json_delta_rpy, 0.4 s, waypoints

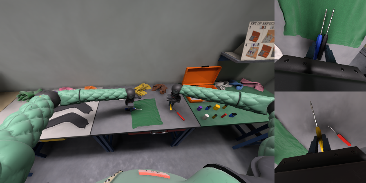R 658 -380 869, 0 0 -100, -30 -96 0, 15. L 657 4 853, -1 0 -100, -100 0 1, 31. Base. Head -5 44. Camera 146 -11 1582, 71 -6 -70, -9 -100 0

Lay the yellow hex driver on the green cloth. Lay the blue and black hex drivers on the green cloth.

{"right": {"position": {"x": 10.9, "y": -3.4, "z": 1.3}, "rotation": {"roll": 0.1, "pitch": -0.2, "yaw": -17.5}, "grip": 0.09}, "left": {"position": {"x": 19.3, "y": -52.7, "z": -3.1}, "rotation": {"roll": -0.1, "pitch": -0.1, "yaw": 0.0}, "grip": 0.24}}
